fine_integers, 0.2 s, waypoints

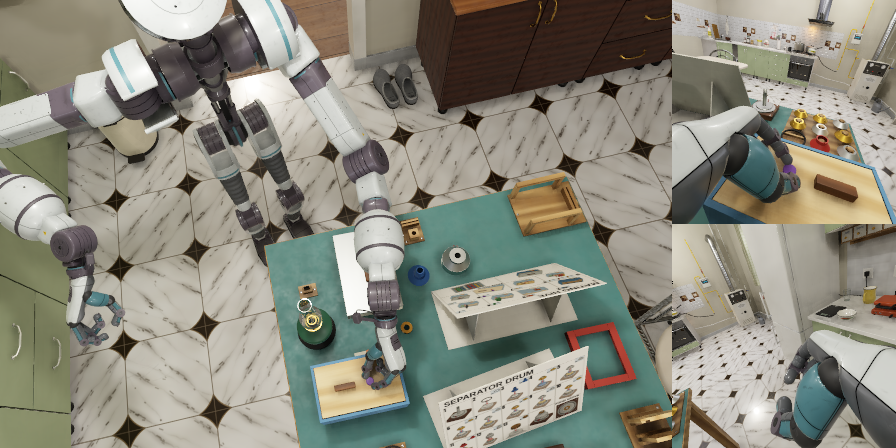R 509 -551 337, 65 30 -70, 41 -91 0, 11, tips 24 36 133, 26 81 136, 9 54 93. L 926 -3 140, 18 -62 -77, -97 -25 -3, 0, tips 30 -39 154, 31 -76 155, 7 -43 95. Base. Camera 1079 -92 1661, -37 14 -92, 48 87 -7
50947,-55056,33670,-26915,-5786,-11313,1077,2449,3624,13320,2629,8055,13585,862,5427,9270,92619,-274,14037,20666,-16268,7783,0,2951,-3908,15413,3125,-7575,15532,748,-4298,9542,0,0,0

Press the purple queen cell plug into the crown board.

50929,-55068,33637,-26914,-5783,-11307,1128,2438,3620,13320,2648,8000,13587,862,5474,9297,92508,-294,14006,20657,-16284,7758,31,3053,-4813,15223,2838,-6164,15038,748,-4259,9611,8,-13,-1
